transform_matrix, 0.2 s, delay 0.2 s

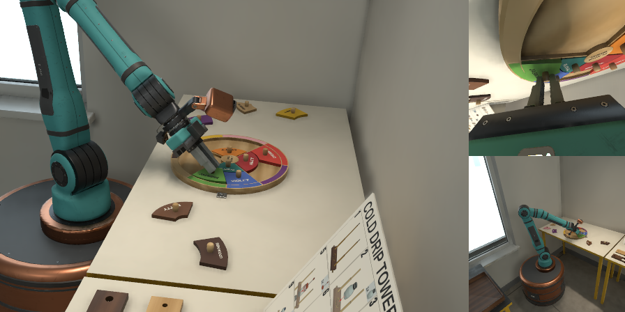R 546 -44 44, 71 11 -70, -10 99 6, 12. Base. Camera 1132 -1115 687, -39 80 -45, 88 46 6
matrix: -0.703 -0.095 0.705 0.546 -0.022 0.993 0.112 -0.044 -0.711 0.063 -0.700 0.044; gripper: 0.012
base: 0.000 0.000 0.000

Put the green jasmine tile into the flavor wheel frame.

matrix: -0.735 -0.092 0.672 0.546 -0.063 0.996 0.067 -0.042 -0.675 0.007 -0.737 0.036; gripper: 0.000
